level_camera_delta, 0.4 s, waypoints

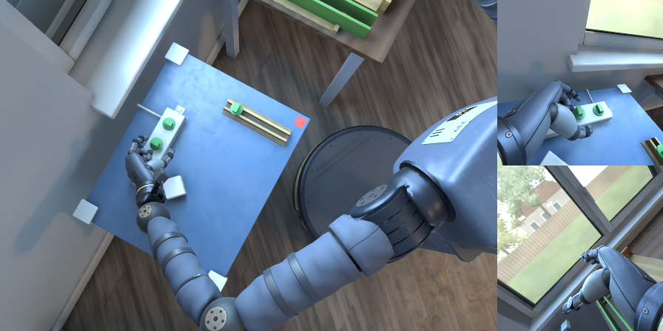R 258 882 569, -98 10 -18, -19 -13 97, 96, tips 15 -12 123, 21 106 124, 4 106 125, -13 107 122, -28 104 102. L -219 1130 165, 35 71 62, 88 -2 -47, 38, tips 15 -10 124, 15 -83 125, 6 -44 74, -10 -40 65, -21 -40 59. Base. Camera 1210, 1 99 10, 100 -1 0

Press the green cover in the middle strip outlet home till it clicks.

R500500500 L523504488496501496501t500499500i500500500m500500500r500500500l500500499 B500500500
